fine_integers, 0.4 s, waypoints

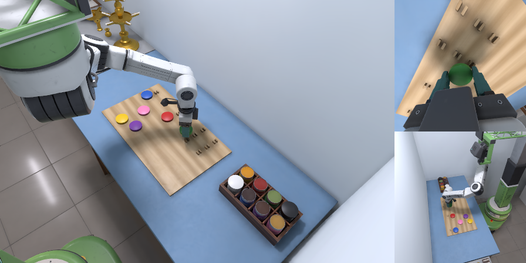R 722 108 55, 0 1 -100, -69 -72 0, 55. Base. Camera 279 -461 935, 42 47 -78, 77 -64 3
72222,10780,5497,-29108,11699,62,5479,0,0,0

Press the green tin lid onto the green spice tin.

73597,-3611,8079,-29124,11712,66,4453,2,2,2
